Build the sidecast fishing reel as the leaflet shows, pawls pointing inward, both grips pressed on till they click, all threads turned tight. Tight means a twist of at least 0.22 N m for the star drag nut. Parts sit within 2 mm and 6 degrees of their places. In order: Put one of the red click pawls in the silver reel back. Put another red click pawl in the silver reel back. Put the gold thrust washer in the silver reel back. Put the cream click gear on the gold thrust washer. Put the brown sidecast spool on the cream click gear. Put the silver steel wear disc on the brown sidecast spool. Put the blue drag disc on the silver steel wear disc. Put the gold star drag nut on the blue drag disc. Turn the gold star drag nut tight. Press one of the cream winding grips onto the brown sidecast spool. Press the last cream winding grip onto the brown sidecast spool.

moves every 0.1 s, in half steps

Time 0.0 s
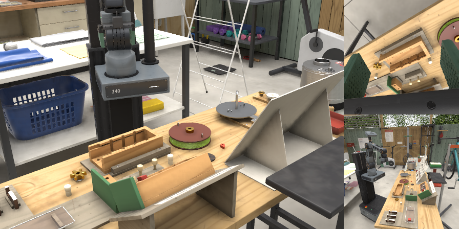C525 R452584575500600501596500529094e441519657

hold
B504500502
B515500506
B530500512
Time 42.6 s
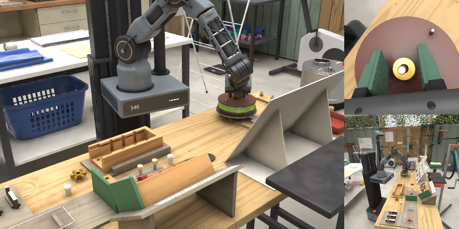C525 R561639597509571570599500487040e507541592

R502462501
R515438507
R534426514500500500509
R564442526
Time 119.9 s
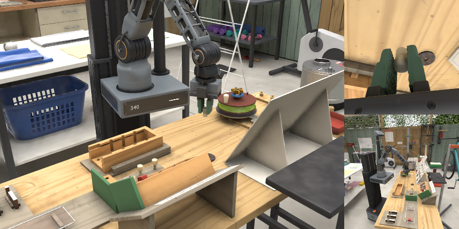C525 R528634548499600499593500462017e485528594

R576470593
R576472593
R576474593
R576474593
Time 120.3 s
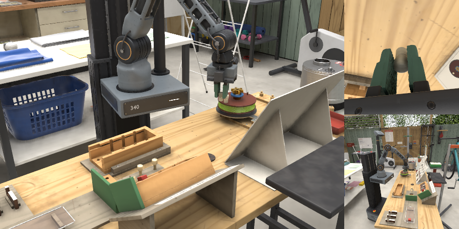C525 R543628567499600499593500462017e487526603

R578478594
R578482594
R578486594
R578494594
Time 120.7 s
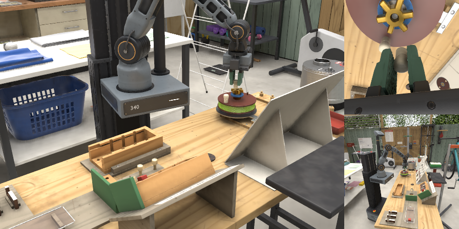C525 R559624587499600499593500462017e493527610

R572508588
R563522576
R540534549
R520536525
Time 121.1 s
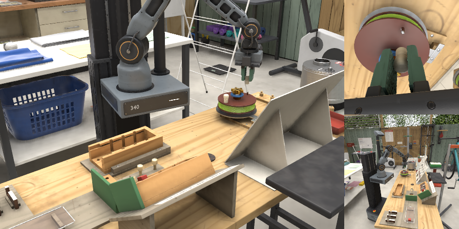C525 R572628603499600499593501462017e502531614

R507524507
R503510502501500498500
hold
hold
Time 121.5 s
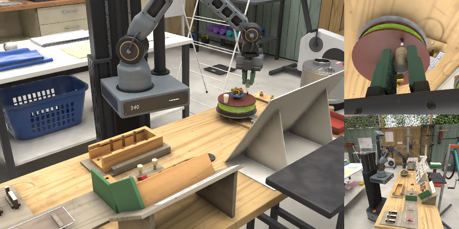C525 R573631604500600500593500462017e504533614

R501508498
R501518498
R501522498
R500520500
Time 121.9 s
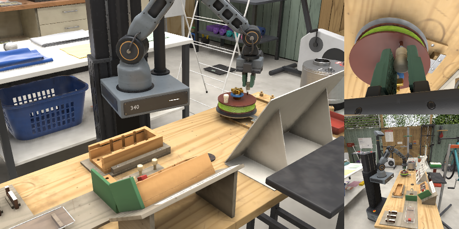C525 R573634603500600500593500462017e505534614

R500518500
R500516500
hold
hold
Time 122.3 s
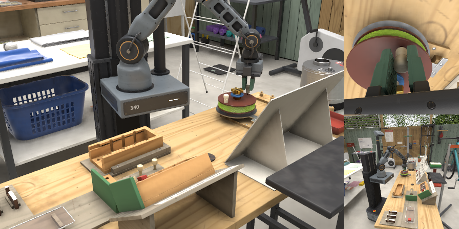C525 R573637603500600500593500462017e507535613

hold
hold
R500506500
R500514500
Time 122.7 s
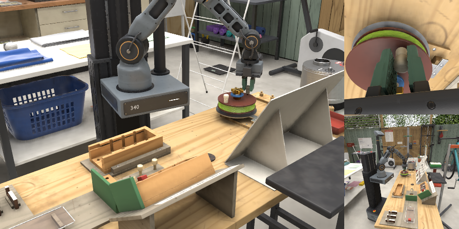C525 R573638603500600500593500462017e507535613

R500516500
R500516500
R500520500
R500522500
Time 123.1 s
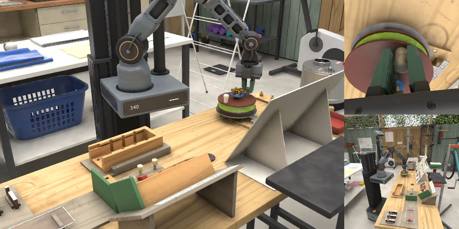C525 R573639603500600500593499462017e508536613

R501510498
R501496498
R501494498
hold
hold
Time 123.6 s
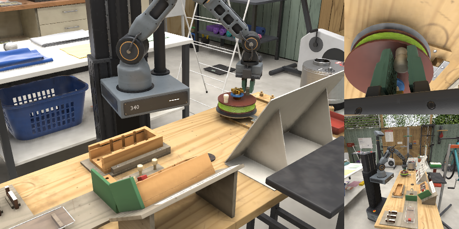C525 R573639603500600500593500462017e508536613

R500496500
R500500500500500500510
hold
hold
hold
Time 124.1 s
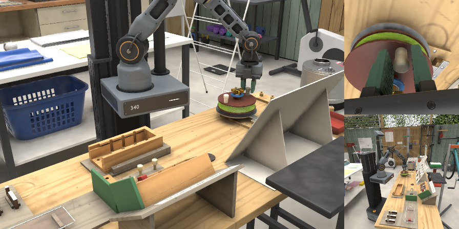C525 R573639603500600500593500462027e508535613

hold
hold
R500496500
R500478500
R500452500
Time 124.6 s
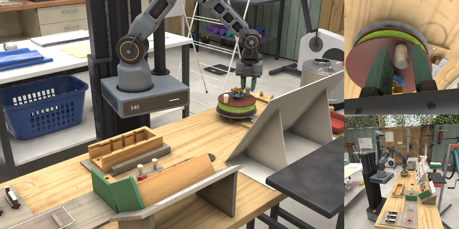C525 R573637603500600500593500462027e507535613

R497422505
R496400514500500500533
R490400534
R485414550
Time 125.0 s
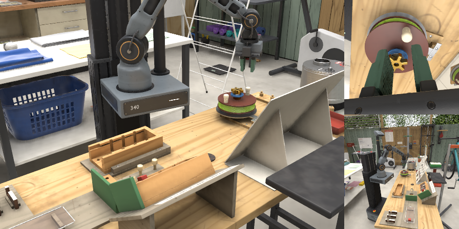C525 R571616608501600500593499462027e498528616

R482436550
R486462536
R494484520
hold
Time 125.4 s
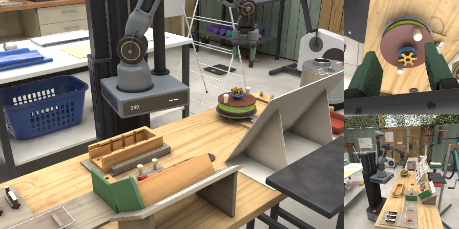C525 R569609615500600500593500462057e492525619

hold
hold
hold
hold
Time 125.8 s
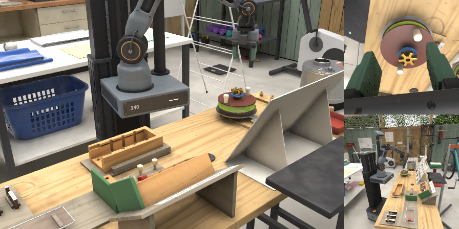C525 R569609615500600500593500462060e492525619

hold
hold
hold
hold
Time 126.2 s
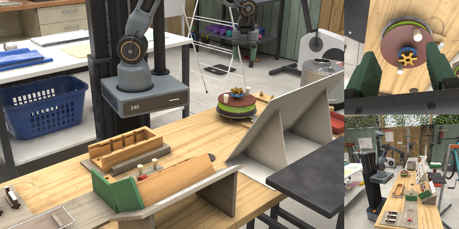C525 R569609615500600500593500462060e492525619

done
